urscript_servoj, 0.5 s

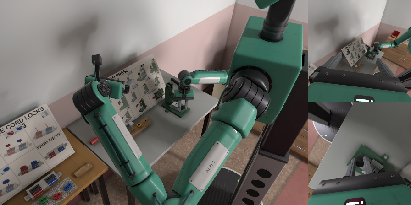R joints 2 27 -33 113 30 -97 102, 384 -174 46, -5 10 -99, 88 47 0, 24. L joints 27 62 6 112 122 -79 137, 500 330 570, 26 -88 -39, -97 -24 -10, 110. Torso joints 816. Base. Camera 96 883 1081, 30 -67 -68, -91 -42 1
servoj([0.0398, 0.4709, -0.5775, 1.9752, 0.5243, -1.6984, 1.7824]) # right
rq_move(199) # right
servoj([0.4670, 1.0789, 0.1016, 1.9616, 2.1328, -1.3858, 2.3870]) # left
rq_move(0) # left
set_torso([0.816])
set_base([0.000, 0.000, 0.0000])

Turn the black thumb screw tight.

servoj([-0.1328, 0.2201, -0.3232, 2.0083, 0.2396, -1.7226, 2.5537]) # right
rq_move(219) # right
set_base([0.000, 0.000, -0.0004])
